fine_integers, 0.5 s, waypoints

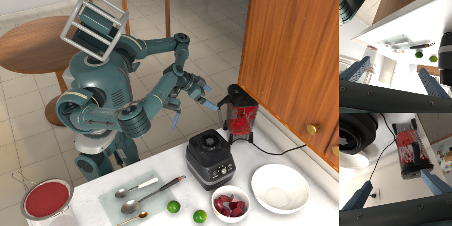R 498 43 316, 67 30 -67, -41 91 0, 110. L 288 -5 169, -8 -83 -55, 100 -6 -5, 110. Base. Camera 663 -986 1165, -24 71 -67, 95 30 -3
49798,4263,31612,-4914,22661,2132,11000,28812,-522,16867,16753,16151,-9525,11000,0,0,0

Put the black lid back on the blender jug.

49823,4226,31606,-4913,22662,2140,11000,26955,-4783,15979,16562,15278,-10201,11000,-8,-8,-1
